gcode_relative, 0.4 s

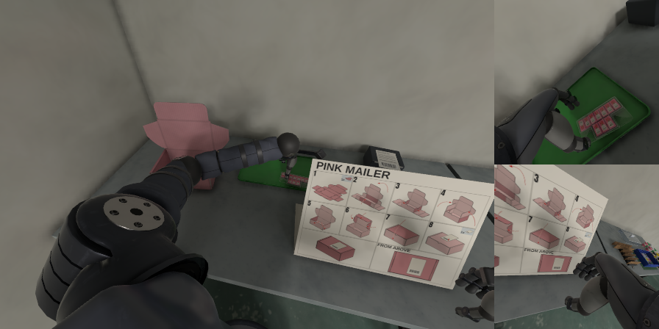R 482 -191 142, 0 10 -99, 100 0 0, 46, tips 14 16 124, 21 77 125, 3 78 125, -12 78 122, -27 80 109. L 621 318 58, 0 0 -100, -90 -43 0, 65, tips 15 -6 125, 24 -87 125, 6 -87 125, -10 -40 66, -21 -39 60. Base. Head 44 43. Camera 109 58 596, 52 51 -68, 70 -72 0

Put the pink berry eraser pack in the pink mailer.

T2 G91 G1 X7.0 Y-28.4 Z-24.8 A0.0 B0.0 C0.0 S65.6
